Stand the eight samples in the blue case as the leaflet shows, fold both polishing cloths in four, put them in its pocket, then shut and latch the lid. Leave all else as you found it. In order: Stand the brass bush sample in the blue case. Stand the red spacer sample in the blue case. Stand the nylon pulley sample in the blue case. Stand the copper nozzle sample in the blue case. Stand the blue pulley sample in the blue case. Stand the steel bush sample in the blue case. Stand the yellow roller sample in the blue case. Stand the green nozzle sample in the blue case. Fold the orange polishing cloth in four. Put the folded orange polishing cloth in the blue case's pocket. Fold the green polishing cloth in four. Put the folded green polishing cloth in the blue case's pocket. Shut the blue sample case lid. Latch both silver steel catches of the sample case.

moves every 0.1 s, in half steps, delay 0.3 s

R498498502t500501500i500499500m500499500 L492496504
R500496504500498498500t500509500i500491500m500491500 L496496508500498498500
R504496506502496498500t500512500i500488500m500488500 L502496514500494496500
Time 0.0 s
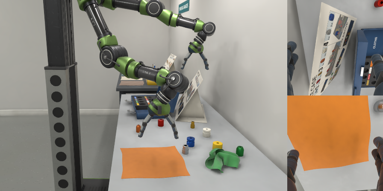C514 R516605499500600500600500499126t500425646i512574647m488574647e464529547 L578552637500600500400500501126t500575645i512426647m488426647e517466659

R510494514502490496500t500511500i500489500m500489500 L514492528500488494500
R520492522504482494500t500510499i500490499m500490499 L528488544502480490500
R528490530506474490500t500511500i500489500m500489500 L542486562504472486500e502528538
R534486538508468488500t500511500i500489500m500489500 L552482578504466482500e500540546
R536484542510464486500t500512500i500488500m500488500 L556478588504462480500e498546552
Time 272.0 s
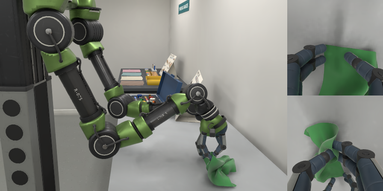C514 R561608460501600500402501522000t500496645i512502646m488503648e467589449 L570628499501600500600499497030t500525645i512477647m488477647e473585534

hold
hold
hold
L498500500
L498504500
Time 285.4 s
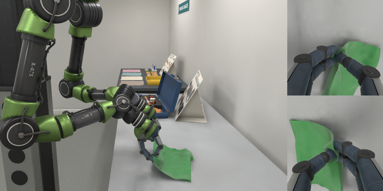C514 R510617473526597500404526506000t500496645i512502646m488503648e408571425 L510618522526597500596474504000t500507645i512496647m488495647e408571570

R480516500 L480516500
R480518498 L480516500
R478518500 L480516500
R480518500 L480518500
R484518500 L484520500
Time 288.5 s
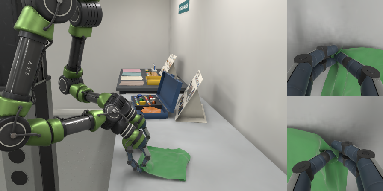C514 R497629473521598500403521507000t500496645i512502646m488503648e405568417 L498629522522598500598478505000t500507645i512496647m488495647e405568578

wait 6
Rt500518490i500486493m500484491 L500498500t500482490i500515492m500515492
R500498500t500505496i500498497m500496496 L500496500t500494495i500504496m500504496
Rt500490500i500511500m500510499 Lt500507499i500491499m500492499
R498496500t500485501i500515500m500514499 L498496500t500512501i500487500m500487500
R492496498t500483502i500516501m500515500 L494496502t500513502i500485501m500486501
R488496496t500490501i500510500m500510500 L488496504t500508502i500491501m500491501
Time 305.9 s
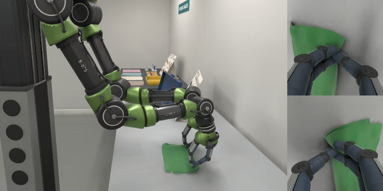C514 R552628481466594500406466502000t500495645i512506647m488504646e472566455 L553628525466594501594534499000t500505645i512496647m488495647e471567544

L498500500
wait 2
Rt500518490i500485493m500486493 Lt500481489i500515492m500514492
R498496500t500506496i500495497m500496497 L498498500t500493495i500505496m500504496
Rt500493499i500506499m500507499 Lt500507499i500493499m500493499
Rt500488500i500510500m500511500 Lt500512500i500489500m500489500
Rt500488501i500511501m500512501 Lt500514501i500488500m500489501
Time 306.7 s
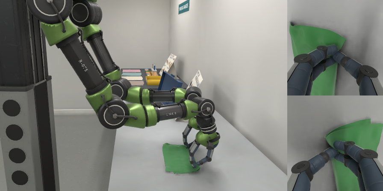C514 R553628481466594500406466502000t500494645i512506647m488505646e473566455 L553628525466594501594534499000t500505645i512495647m488495646e471567544

Rt500492501i500507501m500508501 Lt500509501i500492501m500493501
Rt500498501m500503501 Lt500503501
Li500499500
L498496500t500499500
R498496500 L498494500i500501500
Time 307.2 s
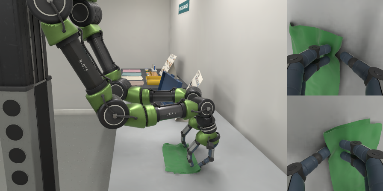C514 R553628481466594500406466502017t500483646i512516647m488517647e473566455 L553628525466594501594534499017t500518646i512484647m488484646e471567544

R498494500 L500492500
R500492500 L502492500
R504490500 L504490500
R508488500 L506490500
R510488500 L510488500
R512486500 L514484500
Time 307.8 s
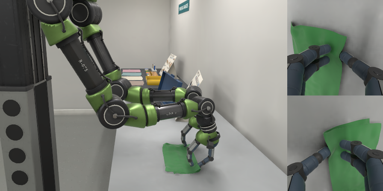C514 R553627481466594500406466502016t500483646i512516647m488516647e473565455 L554627525466594501594534499016t500517645i512484647m488484646e471567544

R512478500 L514476500
R514468500 L512466500
R510466500 L508466500
R506474500
L502488500
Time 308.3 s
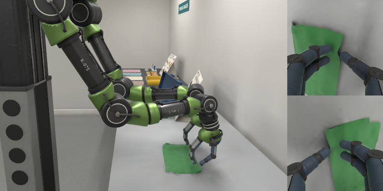C514 R556624481466594500406466502016t500483646i512516647m488516647e475564456 L556624525466594501594534499016t500517645i512484647m488484646e474566544

hold
hold
hold
hold
R498490500e504488500 L498490498e506488500
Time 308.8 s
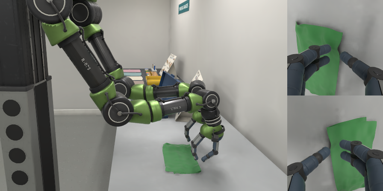C514 R557621481466594500406466502016t500483646i512516647m488516647e476564456 L557621525466594501594534499016t500517645i512484647m488484646e475565543

R498476500e504474500 L498474498e506474500
R498458500e504458500 L498456500e506458500
R496440500e504448500 L498440500e506448500
R496432498e504442500 L498434500e506442500
R496434498e506440500 L498434500e506440500
R498438500e506440502 L498436500e506440500
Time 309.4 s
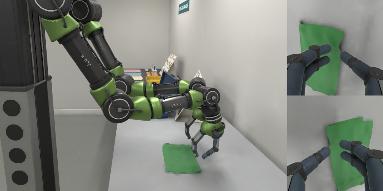C514 R557615482466594500406466502016t500483646i512516647m488516647e476559456 L557615525466594501594534499016t500517645i512484647m488484646e475560543

R498442500e506440502 L498440500e506440500
R498442500e506440502 L498442500e504440500
R498442500e506440502 L496442500e504440500
R498448500e506440500 L496448500e504440500
R498462500e506448500 L496462500e504448500
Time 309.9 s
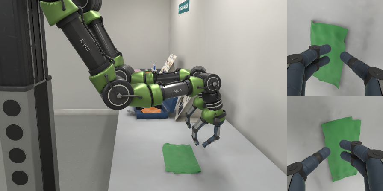C514 R557603481466594500406466502016t500483646i512516647m488516647e476547456 L557603525466594501594534499016t500517645i512484647m488484646e475549543

hold
hold
hold
hold
R496494496500504498500t500497500i500503500m500503500 L498498498500496500500t500504500i500496500m500497500
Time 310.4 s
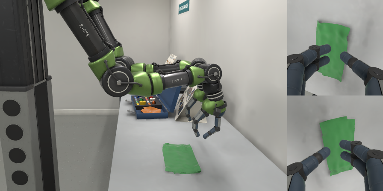C514 R557596481466594500406466502016t500483646i512516647m488516647e476539456 L557596525466594501594534499016t500517645i512484647m488484646e475540543

R490492490500508496500t500489500i500511500m500511500 L494498496502492498500t500512500i500488500m500488500
R484486480498514490500t500488500i500511500 L490500492502484494500t500512500i500487500m500488500
R478482472498520486500t500491500 L486502488504476490500t500509500
R472476462498526480500 L482504486506470486500
R468474456498532476500 L480506484506464486500
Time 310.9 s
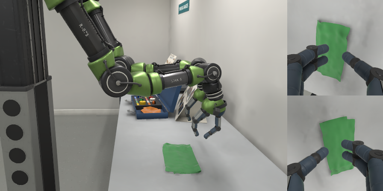C514 R556595480468595501405468506032t500475646i512524647m488524647e474540455 L557596525467594500594533503033t500526646i512476647m488475647e474541543

R466470452496536474500 L480506482506460484500
R464470452496536474500 L480506482506458484500
R464470452496536474500 L480506482508458484500
R464470452496536474500 L478508482508460484500
R466470452496538474500 L478508482508460484500
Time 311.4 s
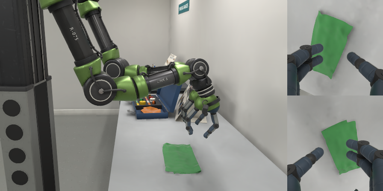C514 R550590472484599505405483527039t500471646i512527647m488527647e460546450 L554598522477597497593523527041t500530646i512471647m488471647e467544543

R466470452496538474500 L478510480508460484500
R464470454496536474500 L480510482508458482500
R464470456496536474500 L482512480508458482500
R466468458498536474500 L482512482508458484500
R468466460500536474500 L482514482506458484500
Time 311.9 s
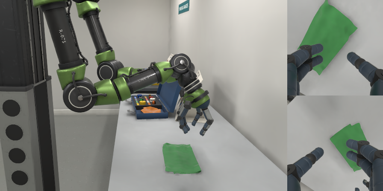C514 R544585463504600504414501551039t500471646i512527647m488527647e446549446 L550600518489599497584511553041t500530646i512471647m488471647e461546542

R468464462506536474500 L482516480506458488500
R470462464510536476500 L482520480504458492500
R470462466514536476500 L482524478502456496500
R472460466514536476500 L484526476500456498500
R472460468516536476500 L484528476500454500500
